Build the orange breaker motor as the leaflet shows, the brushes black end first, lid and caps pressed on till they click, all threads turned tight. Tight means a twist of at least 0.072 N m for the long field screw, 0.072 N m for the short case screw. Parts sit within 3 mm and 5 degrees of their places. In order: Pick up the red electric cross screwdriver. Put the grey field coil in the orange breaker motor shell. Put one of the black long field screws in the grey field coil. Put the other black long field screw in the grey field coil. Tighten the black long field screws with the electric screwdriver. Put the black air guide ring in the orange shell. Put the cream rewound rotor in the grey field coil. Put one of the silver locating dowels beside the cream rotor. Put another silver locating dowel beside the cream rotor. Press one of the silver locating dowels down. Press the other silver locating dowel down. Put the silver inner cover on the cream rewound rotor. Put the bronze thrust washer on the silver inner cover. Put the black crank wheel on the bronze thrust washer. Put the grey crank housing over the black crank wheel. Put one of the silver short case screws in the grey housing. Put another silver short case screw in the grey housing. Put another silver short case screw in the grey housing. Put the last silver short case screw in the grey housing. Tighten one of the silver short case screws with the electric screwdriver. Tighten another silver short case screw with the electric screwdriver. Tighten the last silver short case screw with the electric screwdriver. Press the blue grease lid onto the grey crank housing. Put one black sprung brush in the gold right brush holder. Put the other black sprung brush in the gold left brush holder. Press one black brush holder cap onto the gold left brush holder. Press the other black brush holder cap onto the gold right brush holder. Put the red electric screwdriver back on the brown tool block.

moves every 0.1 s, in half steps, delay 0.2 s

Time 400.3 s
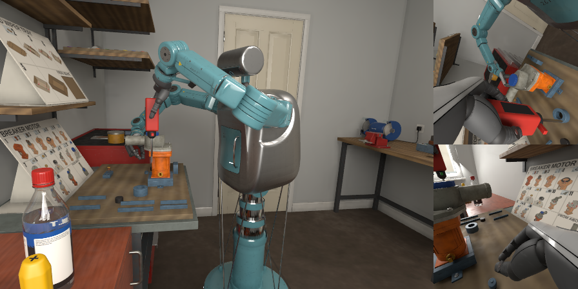C511 R411573537559570460443501418000t515538624i516556626m506544575e432501623 L448516462460591493526504403036t516479624i520428625m505429626e529506420

R502500499 B509486560
B507488551
B505490539
B504493526
B502497513
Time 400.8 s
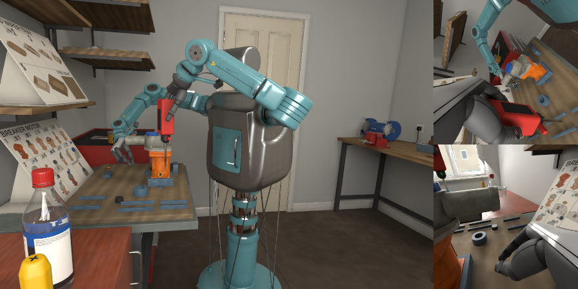C511 R410573513566570474463501407000t515538624i516556626m506544575e411501601 L463516447462591484546504411036t516479624i520428625m505429626e550506424

hold
hold
hold
hold
hold
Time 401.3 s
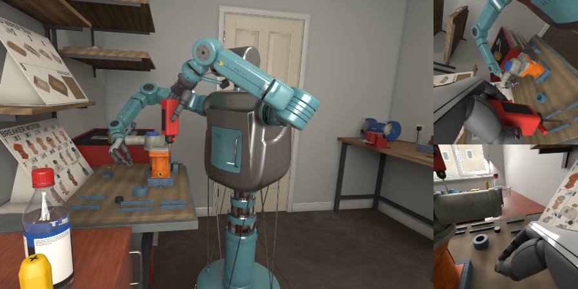C511 R410573510567570475465501406000t515538624i516556626m506544575e410501598 L464516446463591483548504412036t516479624i520428625m505429626e552506424

hold
R476500517500488507500t500499500i499501500e498510501
R448502534501476513500t500494500i499506500e496522498
R430506546502468518500e494536494
R424504549501464521500t500495500e494538483
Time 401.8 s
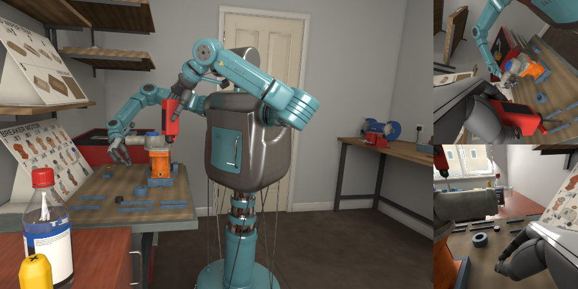C511 R405574514565573481473499404000t515537624i516557626m506544575e409503598 L464516446463591483548504412036t516479624i520428625m505429626e552506424

R424508552502464522500e495542477
R426506548504464521500e497540464
R436506544503468517500
R446504538502472515500
R455502530501478513500
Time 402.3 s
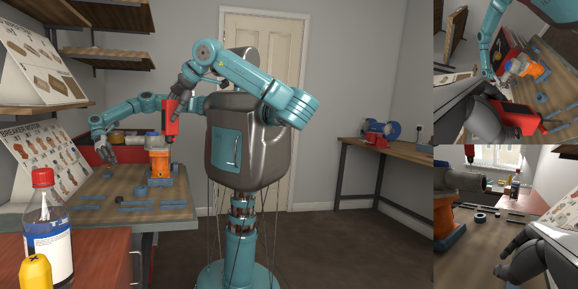C511 R384575528554584501505499400006t515532624i516562626m506544575e408513591 L464516446463591483548503412036t516479624i520428625m505429626e552506424

R464502525502482511500
R480502513501490506500 Lt501474493i500519495
R493500504
hold
hold
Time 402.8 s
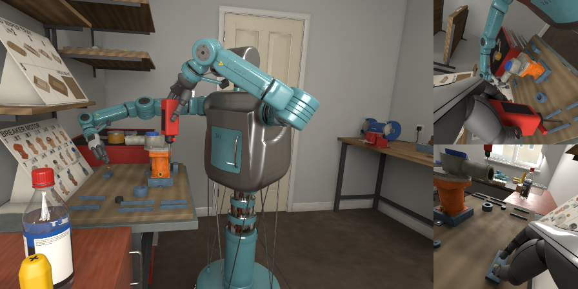C511 R377576533546588509518500402006t515532624i516562626m506544575e409518581 L464516446463591483548503412036t516480624i521428625m506428626e552506424

hold
hold
R502518496
R506536494
R507538496
R506528499
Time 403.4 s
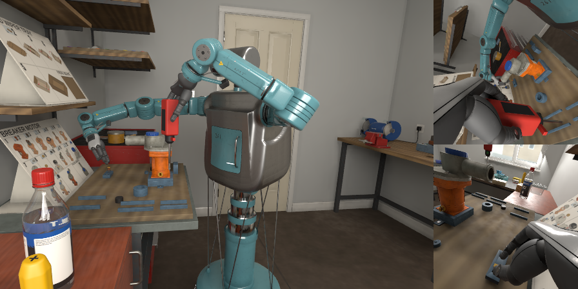C511 R377579533546588509518501402006t515532624i516562626m506544575e409521580 L464516446463591483548503412036t515480624i521428625m506428626e552506424

R504514500
hold
hold
Rt500503500i500496500
Rt500505500i500494500 Lt503473492m499507498
Rt500505500
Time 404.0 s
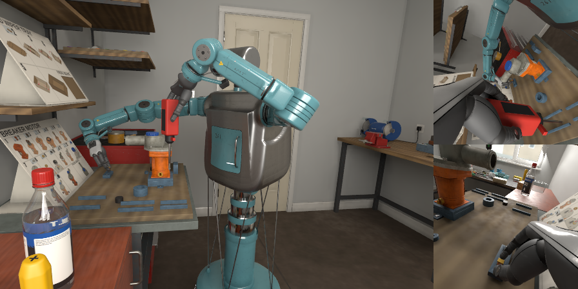C511 R378584532546588509518500402006t515532624i516562626m506544575e409522580 L464516446463591483548503412036t515480624i521428625m506428626e552506424

Rt500505500i501493500
Rt500504500i501494499
Rt500501500i500497499m500500499
Rt501505498i501494497m500500497
Ri501495498
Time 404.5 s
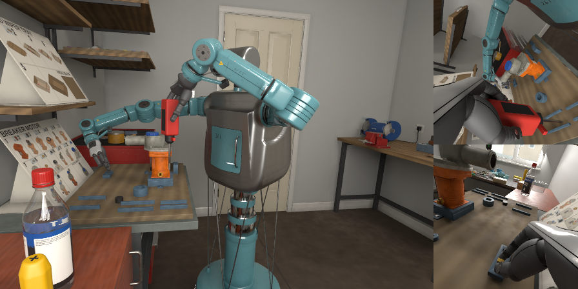C511 R378584532546588509518500402000t515536625i516555626m506544575e409522580 L464516446463591483548503412036t516480624i521428625m505429626e552506424

Rt501507498i501493498m500500497
Rm500500497
Rm500500497
Rm500500497
hold
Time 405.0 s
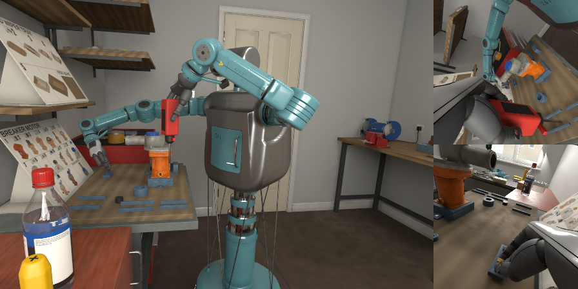C511 R378584532546588509518500402000t515537624i516555626m506544570e409522580 L464516446463591483548503412036t516480624i521428625m505429626e552506424

Rm500500497
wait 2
R500492500
R500482500
R498474501
R504470502
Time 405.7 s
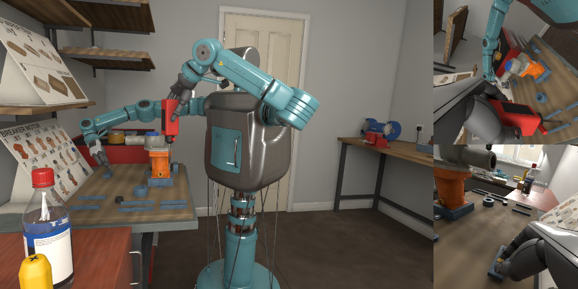C511 R378582532546588509518500402000t515537624i516555626m507544566e409521581 L464516446463591483548503412036t516480624i521428625m505429626e552506424

R525480506
R548492510
R567496513
R584496514e511470594
R598490514498502501500e516484603
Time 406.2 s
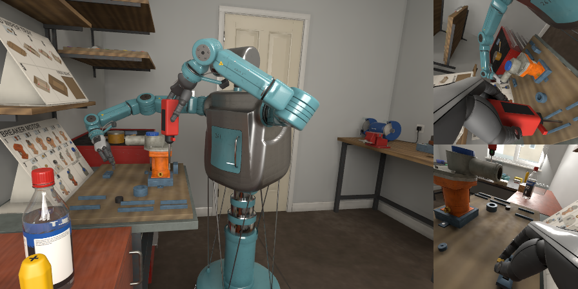C511 R387578534546588509517501402000t515537624i516554626m507544566e408512595 L464516446463591483548504412036t516480624i521428625m505429626e552506424

R590460508498506508500e524478600
R566428497499512517500
R527404483498516523500
R494398475499520524500
R472396470500520523500
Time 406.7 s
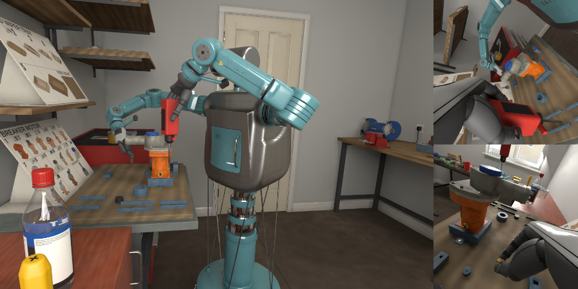C511 R404564534536593504509501400000t515537624i516554626m507544566e414504617 L464516446463591483548504412036t516480624i521428625m505429626e552506424

R468398471500518523500
R473408475499518522500
R477420479498516520500
R480436482501512516500e508462490
R482450485501510513500e507466489
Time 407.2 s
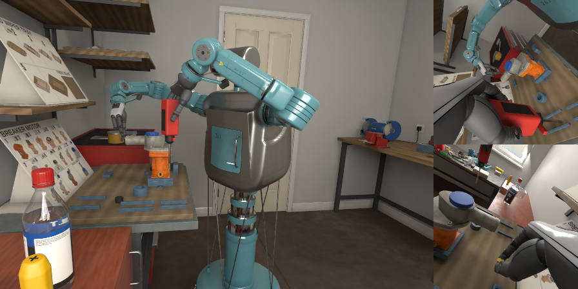C511 R396539527516599499491500400000t515537624i516554626m507544566e416493617 L464516446463591483548503412036t516480624i521428625m505429626e552506424

R490472492
R498490497499502503500
R500498500
hold
hold
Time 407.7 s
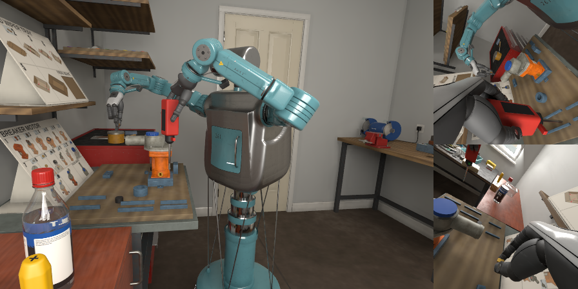C511 R394532525510600499487500401000t515537624i516554626m507544566e417488616 L464516446463591483548503412036t516480624i521428625m505429626e552506424

hold
B499503498
B495511493
B490523487
B485535481
B481544475
B478551471
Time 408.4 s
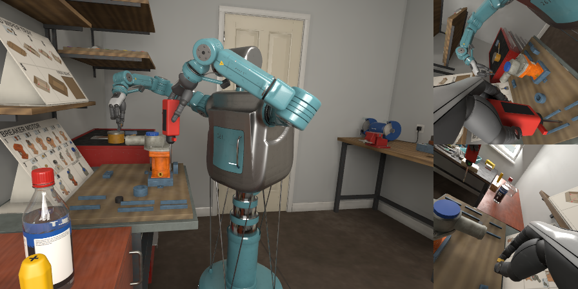C511 R399533526510599498484500401000t515537624i516554626m507544566e429488616 L467516445463591484546503411036t516480624i521428625m505429626e556506419

B477555469
B476556469
B477554470
B479549472
B483541476
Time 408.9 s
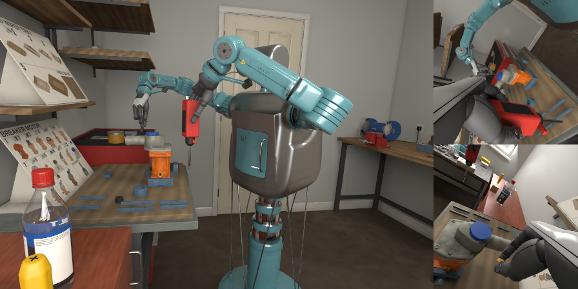C511 R426532526509600497473500404000t515537624i516554626m507544566e465488613 L484516438461591489535503406036t516480624i521428625m505429626e569506402

B487532482
B491521488
B496509494
B497507496
B494517491
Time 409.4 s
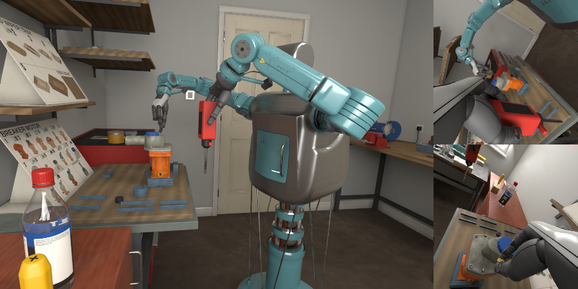C511 R442532525509600497466500406000t515537624i516554626m507544566e484488609 L494516433460591492528504404036t516480624i521428625m505429626e574506393

B490532482
B486544475
B484551472
B484552472
B485547474
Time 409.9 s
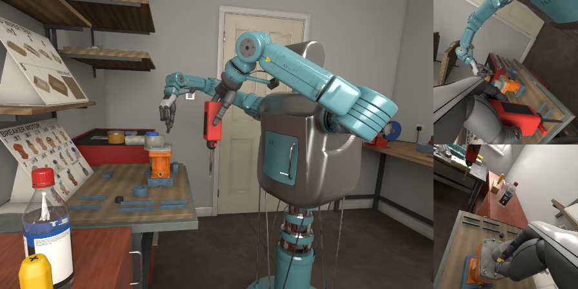C511 R454532523509600496460500408000t515537624i516554626m507544566e504488603 L500516428460591494522503403036t516480624i521428625m505429626e579506380

B488537479
B492523487
B497509495
hold
hold
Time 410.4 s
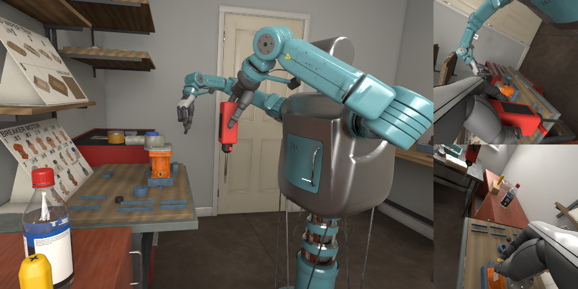C511 R470532518508600495453500412000t515537624i516554626m507544566e523488595 L508516419459591497514504401036t516480624i521428625m505429626e582506368

hold
hold
hold
hold
R503506482482494504500
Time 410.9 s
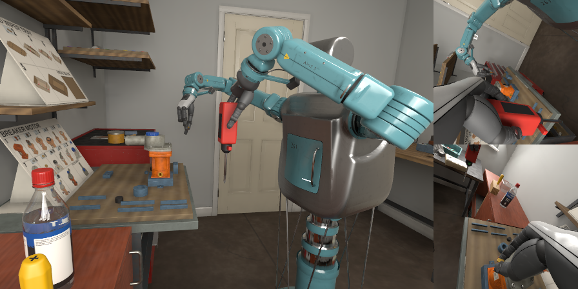C511 R469532518508600495453500412000t515537624i516554626m507544566e522488595 L507516420459591497515504401036t516480624i521428625m505429626e582506369

R503512463463488509500
R501514460455490511500
R498512463456496513500
R498510466459500514500
R498512466463504513500
